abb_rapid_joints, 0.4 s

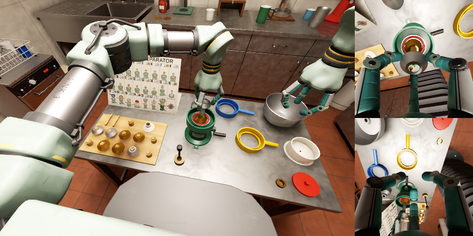R joints 109 50 -99 97 -116 115 35, 503 -299 1070, 0 0 -100, -89 45 0, 38, tips 0 -27 147, 23 13 147, -23 13 146. L joints 98 7 -99 75 -112 101 -43, 546 -12 990, 0 0 -100, 21 -98 0, 53, tips 0 34 146, 30 -17 146, -30 -17 146. Torso joints 381. Base. Head 11 50. Camera 103 13 1411, 63 12 -77, 19 -98 0
T_ROB_R: MoveAbsJ [108.9,50.2,-99.1,97.1,-115.6,114.7,35.1], vmax, fine, tool0;
T_ROB_R: g_MoveTo 37.7;
T_ROB_R: Set_thumb [0.0,-26.7,146.6];
T_ROB_R: Set_index [23.4,13.4,146.6];
T_ROB_R: Set_middle [-23.4,13.4,146.3];
T_ROB_L: MoveAbsJ [98.0,7.1,-99.0,74.8,-111.9,101.4,-42.7], vmax, fine, tool0;
T_ROB_L: g_MoveTo 53.0;
T_ROB_L: Set_thumb [0.0,34.1,146.4];
T_ROB_L: Set_index [29.9,-17.2,146.2];
T_ROB_L: Set_middle [-30.3,-17.4,146.1];
Set_torso [380.9];
Set_base [0.0,0.0,0.0];
Set_head [10.7,50.1];

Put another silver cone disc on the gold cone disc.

T_ROB_R: Set_thumb [0.0,-27.2,146.2];
T_ROB_R: Set_index [23.0,13.7,146.7];
T_ROB_R: Set_middle [-23.8,13.5,146.4];
T_ROB_L: MoveAbsJ [97.1,7.5,-99.2,75.6,-112.4,100.5,-41.9], vmax, fine, tool0;
T_ROB_L: g_MoveTo 38.3;
T_ROB_L: Set_thumb [0.0,28.8,145.2];
T_ROB_L: Set_index [24.2,-14.2,144.5];
T_ROB_L: Set_middle [-24.7,-13.0,144.7];
Set_base [0.0,-0.1,0.0];
